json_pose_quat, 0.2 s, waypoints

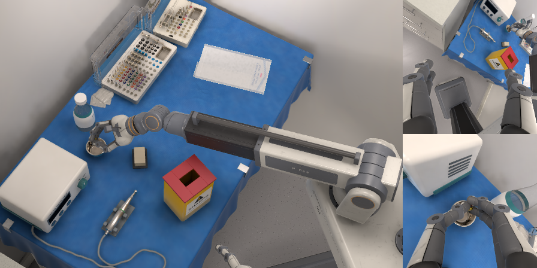R 706 -593 79, 74 -24 -62, 0 -93 36, 0, tips 0 -8 144, 12 3 144, -12 6 146. L 511 -10 350, 32 -44 -84, -32 -88 35, 126, tips 0 75 145, 12 -74 147, -12 -74 147. Camera 734 295 1682, -19 -45 -87, -96 28 7
{"right": {"position": [0.706, -0.593, 0.079], "rotation": [0.166, 0.898, 0.074, 0.401], "gripper": 0.000, "thumb": [0.000, -0.008, 0.144], "index": [0.012, 0.003, 0.144], "middle": [-0.012, 0.006, 0.146]}, "left": {"position": [0.511, -0.010, 0.350], "rotation": [0.209, 0.951, -0.123, 0.194], "gripper": 0.126, "thumb": [0.000, 0.075, 0.145], "index": [0.012, -0.074, 0.147], "middle": [-0.012, -0.074, 0.147]}}

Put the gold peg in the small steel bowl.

{"right": {"position": [0.706, -0.595, 0.060], "rotation": [0.165, 0.897, 0.079, 0.402], "thumb": [0.000, -0.002, 0.142], "index": [0.012, 0.001, 0.143], "middle": [-0.012, 0.000, 0.143]}, "left": {"position": [0.510, -0.010, 0.350]}}
